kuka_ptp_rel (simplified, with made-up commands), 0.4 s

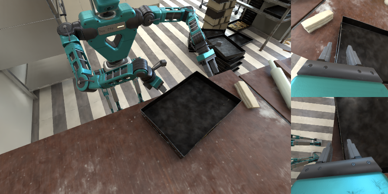R joints 65 1 -54 80 -109 90 -40, 464 119 930, -3 50 -87, 96 25 12, 47. L joints -7 81 4 118 -134 53 56, 492 439 929, 75 13 -65, 26 -96 10, 47. Torso joints 140. Camera 895 -137 1508, -56 22 -80, 41 91 -3

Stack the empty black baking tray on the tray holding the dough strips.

R: PTP_REL {A1 -0.20, A2 8.74, A3 4.77, A4 12.95, A5 5.09, A6 6.37, A7 4.17}
L: PTP_REL {A1 -9.90, A2 -8.14, A3 26.27, A4 5.99, A5 13.53, A6 21.88, A7 -13.51}
SET_torso({t1 0.9})
